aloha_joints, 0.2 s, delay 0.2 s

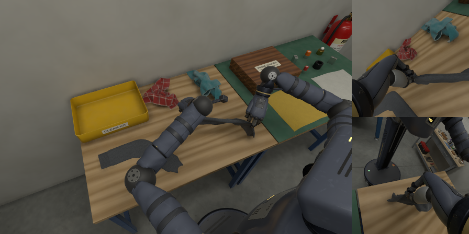R joints 47 67 -39 109 117 -101 -79, 378 -294 127, -2 1 -100, -51 86 2, 0, tips 13 42 124, 22 44 124, 8 54 130, -10 43 56, -22 42 51. L joints 79 9 -74 92 45 -87 63, 570 -78 152, 2 -1 -100, -97 23 -2, 0, tips 14 -38 125, 23 -49 125, 4 -42 122, -10 -43 56, -22 -42 51. Torso joints 652. Base. Camera 163 277 875, 49 -33 -81, -58 -82 -1
[1.376, 0.158, -1.296, 1.601, 0.780, -1.518, 1.098, 0.00, 0.014, -0.038, 0.125, 0.023, -0.049, 0.125, 0.004, -0.042, 0.122, -0.010, -0.043, 0.056, -0.022, -0.042, 0.051, 0.813, 1.167, -0.673, 1.899, 2.039, -1.758, -1.377, 0.00, 0.013, 0.042, 0.124, 0.022, 0.044, 0.124, 0.008, 0.054, 0.130, -0.010, 0.043, 0.056, -0.022, 0.042, 0.051, 0.652, 0.000, 0.000, 0.000]

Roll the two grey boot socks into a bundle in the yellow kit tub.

[1.375, 0.163, -1.295, 1.611, 0.779, -1.520, 1.101, 0.00, 0.017, -0.062, 0.116, 0.020, -0.038, 0.121, 0.005, -0.037, 0.120, -0.011, -0.042, 0.056, -0.022, -0.042, 0.051, 0.845, 1.164, -0.658, 1.909, 2.065, -1.780, -1.342, 0.00, 0.019, 0.071, 0.110, 0.019, 0.034, 0.119, 0.004, 0.032, 0.116, -0.010, 0.043, 0.056, -0.021, 0.041, 0.051, 0.653, 0.000, 0.000, 0.000]
